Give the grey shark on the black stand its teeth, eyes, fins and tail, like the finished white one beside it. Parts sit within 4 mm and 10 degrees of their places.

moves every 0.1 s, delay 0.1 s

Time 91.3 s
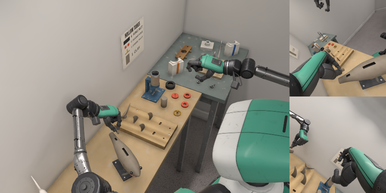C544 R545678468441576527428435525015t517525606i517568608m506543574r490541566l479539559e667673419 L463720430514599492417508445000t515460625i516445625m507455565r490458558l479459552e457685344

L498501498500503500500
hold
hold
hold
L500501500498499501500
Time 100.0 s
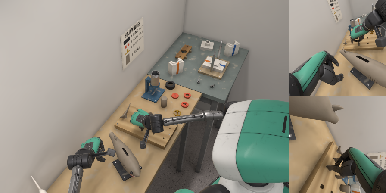C544 R491746457517586548412491547000t515539625i516555625m506543572r490540564l479539558e588704435 L453730405521596519514516402016t515475624i516431626m506457574r490460566l478461559e450684288

Rt501514495i502487495m500500497r500500497l501501497
R500497500m500500497r500500497
R500489500t502514495m500500497r500500497l500500498
R501482498499500500500m500500497r500500497l500500498
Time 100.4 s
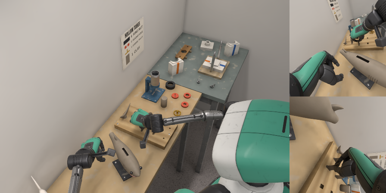C544 R491745457517586548412491547000t515540624i516555625m506544569r490540561l479540555e588704435 L453730405521596519514516402016t515475624i516431626m506457574r490460566l478461559e450684288

R502479493496502500500
R503482486493504500500m500500497r500501497l500501498
R504485475489507499500
R505489469485510499500m500500497l500501498
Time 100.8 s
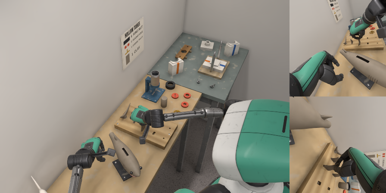C544 R492738451519590539415496552000t515540624i516555625m507544566r490541558l479540553e587702435 L453730405521596519514516402016t515475624i516431626m506457574r490460566l478461559e450684288

R505493470483511499500r499501498
R504496477483512499500
R503498483483512498500m500501498r499501499l500501499
R502499487483512498500
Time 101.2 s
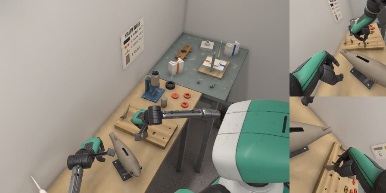C544 R494736440525596514424510564000t515540624i516555625m507544564r490541556l478541551e583704433 L453730405521596519514516402016t515475624i516431626m506457574r490460566l478461559e450684288

R502500490483512499500r500502499e492499496
R502500492483512499500e495493501
R502500493483512499500e497491502
R502501493484512499500e498490503
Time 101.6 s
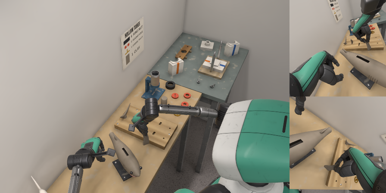C544 R494736435527595487436528571000t515540624i516555625m507545563r490543556l478542551e580702432 L453731405521596519514516402016t515475624i516431626m506457574r490460566l478461559e450684288

R502501494484512499500e499493502
R502501495484512499500e499496502
R502502496483512499500e501496503
R501502496483512499500e500498501
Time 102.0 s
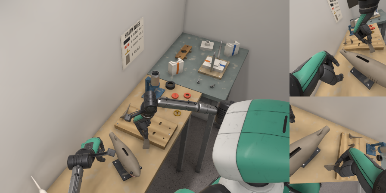C544 R495736432524589462449545573000t515540624i516555625m507545563r490543556l478542551e580700433 L453731405521596519514516402016t515475624i516431626m506457574r490460566l478461559e450684288

R502502497483512499500e502502500
R502502496484512500500
R503503496484512500500
R503503496484512499500
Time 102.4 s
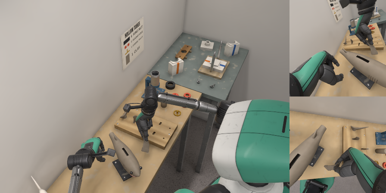C544 R495737430516578439461561568000t515540624i516555625m507545563r490543556l478542551e581702433 L453730405521596519514516402016t515475624i516431626m506457574r490460566l478461559e450684288

R503504497483512499500
R502504496483512499500
R503504496484512499500
R503504496484512499500
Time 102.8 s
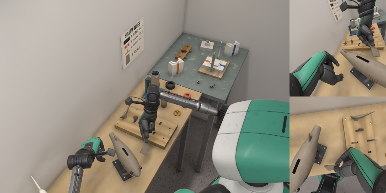C544 R496738427505561421473577558000t515540624i516555625m507545562r490543556l478542551e582706432 L453730405521596519514516402016t515475624i516431626m506457574r490460566l478461559e450684288

R503505496484512499500
R503504496484513500500
R503505495484513500500
R504505495483512500500
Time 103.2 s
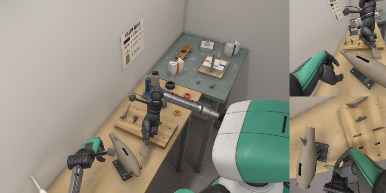C544 R496739425490543410482588544000t515540624i516555625m507545562r490543556l478542551e586711430 L453730405521596519514516402016t515475624i516431626m506457574r490460566l478461559e450684288

R503506494483512499500
R503505495483512499500
R503505494484512499500
R503506493484512500500
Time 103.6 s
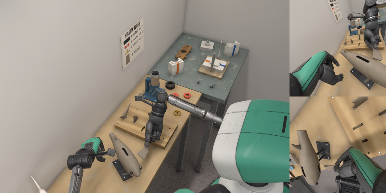C544 R497740423475521405489596525000t515540624i516555625m507545562r490543556l478542551e589717427 L453730405521596519514516402016t515475624i516431626m506457574r490460566l478461559e450684288

R502506492484512500500
R502506493484512500500
R501504493485511500500
R500504494486510500500
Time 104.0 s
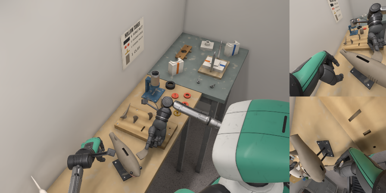C544 R497742420461503408492599507000t515540624i516555625m507545562r490543556l478542551e593723424 L453730405521596519514516402016t515475624i516431626m506457574r490460566l478461559e450684288

R499502496490507500500
R500501498494505500500
R500500498497502500500
R500500499
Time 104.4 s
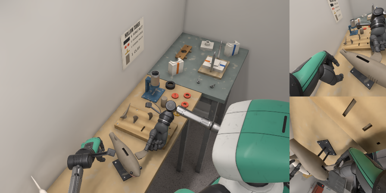C544 R497742419453492412492600495000t515540624i516555625m507545562r490543556l478542551e596727421 L453730405521596519514516402016t515475624i516431626m506457574r490460566l478461559e450684288

hold
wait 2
R499499500500500499500
R497498499500499498500
R496498498500499498500
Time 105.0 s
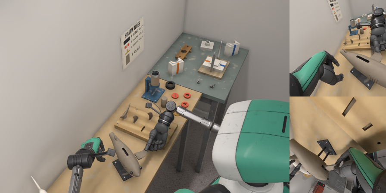C544 R496742419453492412493600495000t515540624i516555625m507545562r490543556l478542551e595727421 L453730405521596519514516402016t515475624i516431626m506457574r490460566l478461559e450684288

R496498498
R496499498
R496498497
R496499497
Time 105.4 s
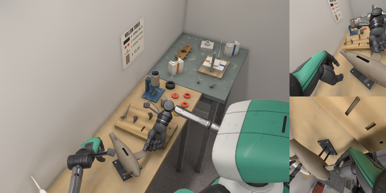C544 R495742418454493412494600495000t515540624i516555625m507545562r490543556l478542551e594726421 L453730405521596519514516402016t515475624i516431626m506457574r490460566l478461559e450684288

R496498497
R496499497
R496498497
R496499498
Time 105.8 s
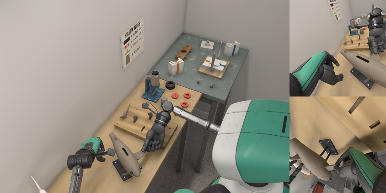C544 R493741417454493412494600495000t515540624i516555625m507545562r490543556l478542551e592726421 L453730405521596519514516402016t515475624i516431626m506457574r490460566l478461559e450684288

R495498498
R495498497
R495498497
R496499497
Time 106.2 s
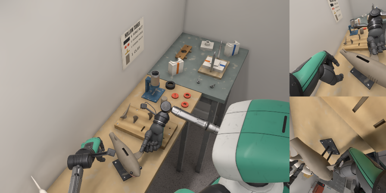C544 R491741416454493412494600495000t515540624i516555625m507545562r490543556l478542551e591726421 L453730405521596519514516402016t515475624i516431626m506457574r490460566l478461559e450684288

R497499498
hold
R498499498
hold
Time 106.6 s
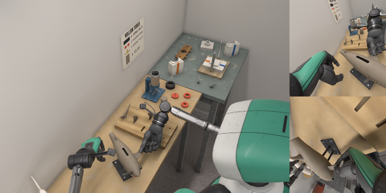C544 R491741416454493412494600495000t514540624i516555625m507545562r490543556l478542551e590726421 L453730406521596519514516402016t515475624i516431626m506457574r490460566l478461559e450684288

R500500499
Rt503513496
hold
R499499499
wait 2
Rt503512496i502488496
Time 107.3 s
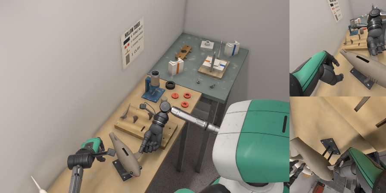C544 R491741416454493412494600495000t515540624i516556625m507545562r490543556l478542551e591726421 L453730406521596519514516402016t515475624i516431626m506457574r490460566l478461559e450684288

R498499498t501505498i501495498
Rt500499500i500500499
Ri500501500 L500499501
R498500498t501498500i500502500 L501495506499498498500
Rt501498500i500502500 L503489513498496496500
R499501499t500496500i499503500 L506479524497493493500
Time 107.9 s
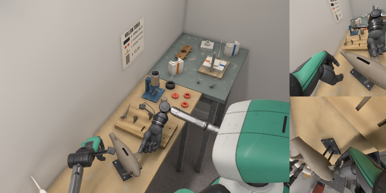C544 R490741415454493412494600495000t515538624i516558625m507545562r490543556l478542551e590726420 L453729408523596518517515402016t515475624i516431626m506457574r490460566l478461559e450685291

R501501501t500491500i499507500m500499505r500498504l501498502e503497504 L508472533496491491500
R508503505t500493500m500499504l500499503e510496508 L510473540495488490500
R516503510501500499500i499504500m500499508r500498507l501498506e516497509 L512479542495486490500
R524499511505499498500i500501500m500500505 L515488543495484491500
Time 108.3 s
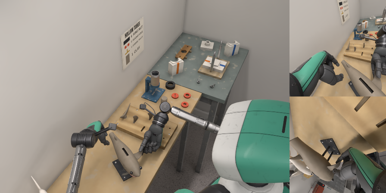C544 R491742416453493412494600495009t515531624i515564625m507544566r490541559l478540553e592725422 L457720420531594516530507405016t515475624i516431626m506457574r490460566l478461559e448686302

R529492511510497498500t500497500i500501500l500499502 L516495542495483492500
R534486513515495497500t500495500i500503500m500500502r500500502l500500502 L517501541496482494500
R536484515517494495500m499500502r500500502 L518505540498481495500
R534484517518493495500r500500502 L519510540499481497500
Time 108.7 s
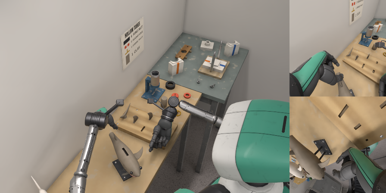C544 R505738422458511410499599513014t515526624i515567625m507544572r490541564l478539558e603722428 L464718439537591520554496416016t515475624i516431626m506457574r490460566l478461559e449688325

R531486517518493495500m500500502r500500502l501500502 L519514539501481499500
R527488519518492495500i500501500m500500502 L520517538502481500500
R525489520518491496500 L521520537503481501500
R522491521517490496500e510479514 L522523536504481502500e521509537
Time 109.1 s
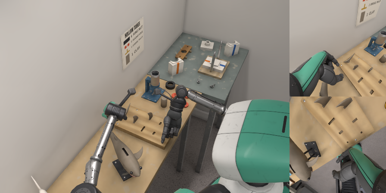C544 R517734430469536412503593537016t515525624i515568625m506544574r490541566l479539560e609715433 L472724455531590531574497433016t515475624i516431626m506457574r490460566l478461559e455691340

R521493522517490497500e513474515 L522526535505481503500
R521494525517489498500e512475513 L521529532505482503500
R521495527516488498500 L519531527505485502500
R520496529516488499500 L513529517504489502500
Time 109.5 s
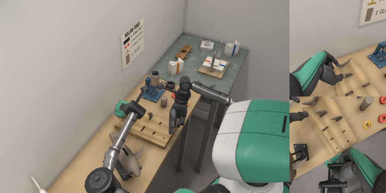C544 R526733440483557419498582558016t515525624i515568625m506544574r490541566l479539560e614706438 L480734469520588543587504451016t515475624i516431626m506457574r490460566l478461559e466696354

R520496532515487500500 L506522508503492502500
R521496536515487501500 L502512501
R522496540514487502500 L501504500
R523496542513488503500
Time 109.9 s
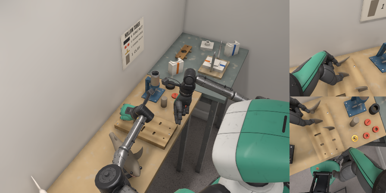C544 R535732455496572431486568572016t515525624i515568625m506544574r490541566l479539560e618701440 L481740471516587547590506458016t515475624i516431626m506457574r490460566l478461559e469699356

R523495540511490503500
R520495531508493502500
R515495520505495501500
R508497509
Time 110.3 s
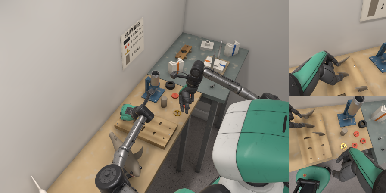C544 R543731467501579439476560577016t515525624i515568625m506544574r490541566l479539560e622698440 L482740471516587546590506458016t515475624i516431626m506457574r490460566l478461559e469699356

hold
hold
hold
L502506500501501500500t500495500i500507500
L503512500503501500500
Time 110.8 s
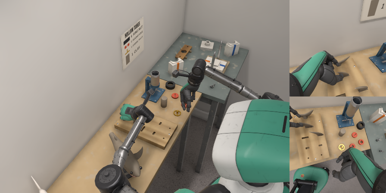C544 R544730469501580440475559577016t515525624i515568625m506544574r490541566l479539560e623698440 L482741471516587547590507457015t515474624i516432626m506457574r490460566l478461559e469699356

L503513499t500495500i500507499
L501509500t500495500i500506499
L500505500t500496500i500506500
L500504500t500495500
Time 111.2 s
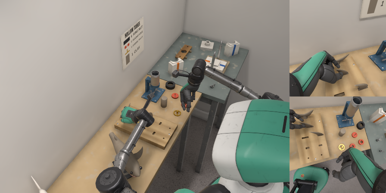C544 R544730469501580440475559577016t515525624i515568625m506544574r490541566l479539560e623698440 L482745471516586549590507457004t515468625i516441626m506457574r490460566l478461559e470702355

L500502499t500495500i501505500
Lt500495500i501506500
Lt500495500i501506500
Lt500498500i500503500
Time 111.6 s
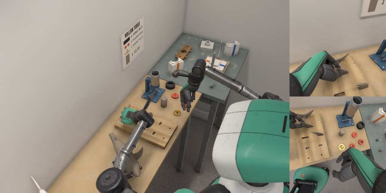C544 R544730468501580440475559577016t515525624i515568625m506544574r490541566l479539560e623698440 L482746471516586549590507457000t515463625i516446626m506457574r490460566l478461559e470702355

Lt500495498i501506498m500500499r500500499
Lt501489496i502510496m500500497r500500497l501500498
Lt501486494i502513494
Lm500500497r500500497l501499497
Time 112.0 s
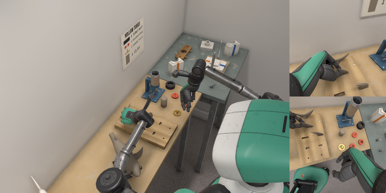C544 R544730469501580440475559577016t515525624i515568625m506544574r490541566l479539560e623698440 L482746471516586549590507457000t515462624i517447626m506456572r490460564l479461558e470702355

Lt501486496i502514495m500500497r500500497
L501495500m500500497l501499498
L501487500t502487496m500500497r500500497l500500498
L500480499500502501500
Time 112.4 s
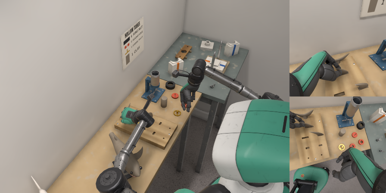C544 R544730469501580440475559577016t515525624i515568625m506544574r490541566l479539560e623698440 L483744471516586549590507457000t515462625i516447626m506456569r490460561l479460555e470701355

L498477495501505501500m500500497r500499497l500500498e488489493
L498476487502511501500
L496476477502516502500m500500497r500499498l500499498
L495478470502519502500
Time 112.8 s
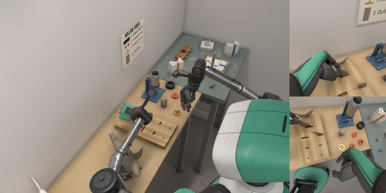C544 R544730469501580439475559577016t515525624i515568625m506544574r490541566l479539560e623698440 L482735466521586548583510446000t515462624i516447626m506456566r490459558l478460553e463698349

L495481468503520503500m500499498r500499498l500499498
L496484471502521503500
L496487474502521503500e481486466
L496487477501521502500t502486495m500499499r500498499e484483470
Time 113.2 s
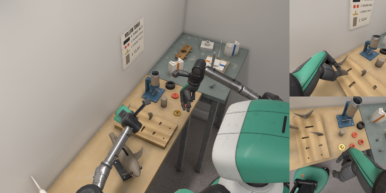C544 R544730468501580440475559577016t515525624i515568625m506544574r490541566l479539560e623698440 L481729454529585543565515425000t515462624i516447626m506455564r490458556l478459551e454694334

L497489479501521502500e488484473
L497489481501522503500
L498490482500522503500
L498491483500521502500
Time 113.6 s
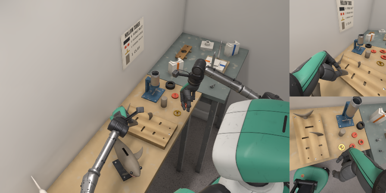C544 R544730468501580440475559577016t515525624i515568625m506544574r490541566l479539560e623698440 L480725446537587533540517410000t515462624i516447626m506455563r490457556l478459551e450688325

L498490484500521502500
L497491485499521502500
L498490485499521503500
L499491485498522502500
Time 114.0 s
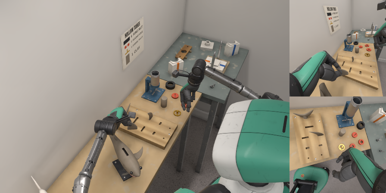C544 R544730468501580440475559577016t515525624i515568625m506544574r490541566l479539560e623698440 L478722439542588521514517402000t515462624i516447626m506455563r490457556l478459551e448686321

L500491485498522502500
L499491486498522501500
L499491486498521501500
L498491485498521501500e501497509
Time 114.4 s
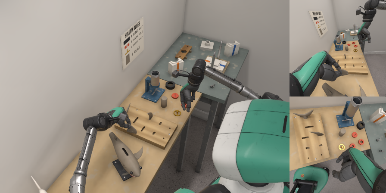C544 R544730468501580440475559577016t515525624i515568625m506544574r490541566l479539560e623698440 L478718433544590506485514402000t515462624i516447626m506455563r490457556l478459551e449687323

L499491485498521501500
L498490485497521501500
L498491485497521501500
L498490484497521501500
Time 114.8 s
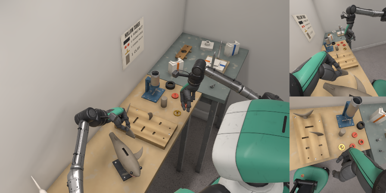C544 R544730468501580440475559577016t515525624i515568625m506544574r490541566l479539560e623698440 L477715426542590490457510410000t515462624i516447626m506455563r490457556l478459551e450685328

L497491482497521500500
L497490480496521500500
L496491478496520500500
L496493477496520500500
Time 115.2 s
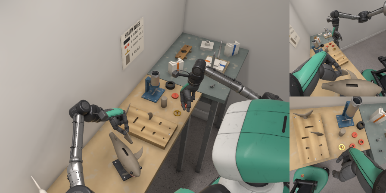C544 R544730469501580440475559577016t515525624i515568625m506544574r490541566l479539560e623698440 L475711418536590474434505425000t515462624i516447626m506455563r490457556l478459551e451684333

L495496478497519499500
L496500482497516499500e502496507
L498504489498512499500
L500505495498507500500
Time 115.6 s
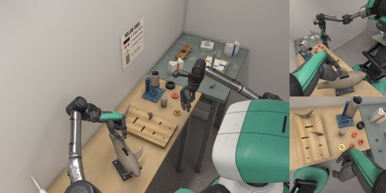C544 R544730468501580440475559577016t515525624i515568625m506544574r490541566l479539560e623698440 L473711411530588463419504442000t515462624i516447626m506455563r490457556l478459551e452683336

L500502498499503500500
hold
hold
L500500500
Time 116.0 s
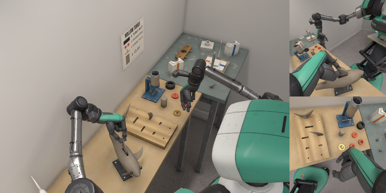C544 R544730468501580440475559577016t515525624i515568625m506544574r490541566l479539560e623698440 L473711410529588462417503444000t515462624i516447626m506455563r490457556l478459551e452683337

hold
L500502501499498500500
L499503502498495500500
L499504502497493500500
L498504502497493500500
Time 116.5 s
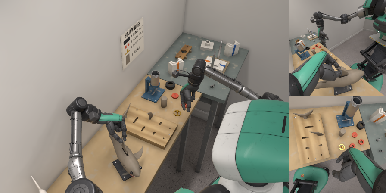C544 R544730469501580440475559577016t515525624i515568625m506544574r490541566l479539560e623698440 L473713411532587461421502439000t515462624i516447626m506455563r490457556l478459551e452683336

L499504501
L500504500t503487495
L501504500
L500504500
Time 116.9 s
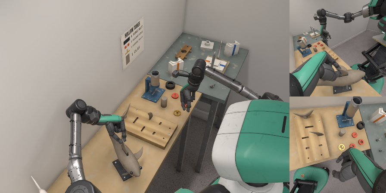C544 R544730469501580440475559577016t515525624i515568625m506544574r490541566l479539560e623698440 L473714411533586461423501436000t515462624i516447626m506455563r490457556l478459551e452684336

L500504500
L500505500
L500505500
L500505500
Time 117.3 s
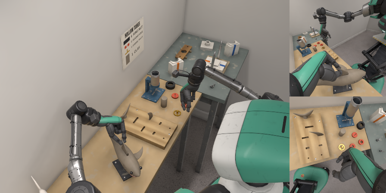C544 R544730468501580440475559577016t515525624i515568625m506544574r490541566l479539560e623698440 L473716411533586461423501436000t515462624i516447626m506455563r490457556l478459551e452685336

L500505499
L500505499
L500505500500499501500
L500505500
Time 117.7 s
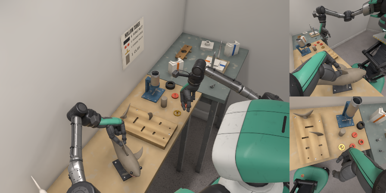C544 R544730469501580440475559577016t515525624i515568625m506544574r490541566l479539560e623698440 L473718411533586461423501436000t515462624i516447626m506455563r490457556l478459551e452686335

L500505500
L500504500
L500502500
hold
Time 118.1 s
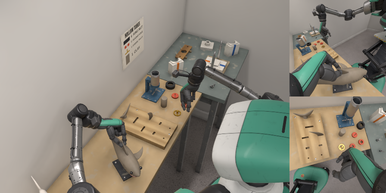C544 R544730468501580440475559577016t515525624i515568625m506544574r490541566l479539560e623698440 L473720411533586462423500436000t515462624i516447626m506455563r490457556l478459551e452686335

hold
R493500501503498500500 L499502499t501493498i501507498
R485500501506495500500 Lt499500500i500501500
R477499502510491500500 Lt500501500i500499500
R472498502512488500500 L500503500t500502500i500499500
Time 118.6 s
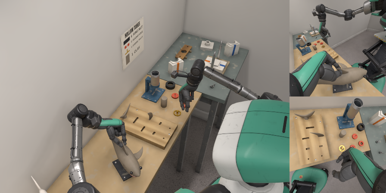C544 R542730469503582443473556578016t515525624i515568625m506544574r490541566l479539560e621698441 L473720411533586462423500436000t515463624i516447626m506455563r490457556l478459551e452686335

R473498502514487500500 L500502500t501502500i500498500
R476499501515487500500e487494502 Lt500502500i499496500
R480499500515487500500 Lt500508499i498485499m500501504r500502504l500500502
R482498500515486500500 L500499500t500509500i498480499m500502507l500501503
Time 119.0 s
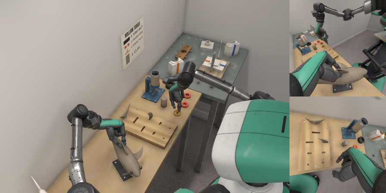C544 R532731470512591459459542581016t515525624i515568625m506544574r490541566l479539560e614697442 L473720411533586461423500436000t515466625i517447626m506455563r490457556l478459551e452686335

R483500499515486500500 L497493503t500506500i498484498m500503505r500502507l501502506
R484500499516487500500 L495484506501500500500t500500501i500497499m500500502
R484501499516487500500 L494476507503498503500t500498500i500504500m500500502l500500503
R485501499516487500500 L496474505505496507500t500502500i501502501r500500502l500500502
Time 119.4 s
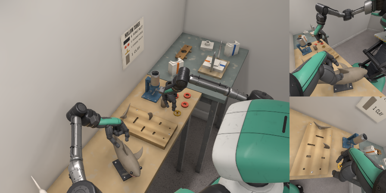C544 R524731471518597485442523578016t515525624i515568625m506544574r490541566l479539560e611696442 L471717413533587462423501436014t515473625i515431625m506457568r490459563l479461557e453684337

R485501499516487499500 L496476502508494512500r500500502l500500502
R484501499516488499500 L495481500510493514500t500503500i500499500m500500502e491486477
R482502499516488499500 L494487498510492515500m500500502r500500502e491487474
R480503499516488499500 L493492496510492514500m500500502
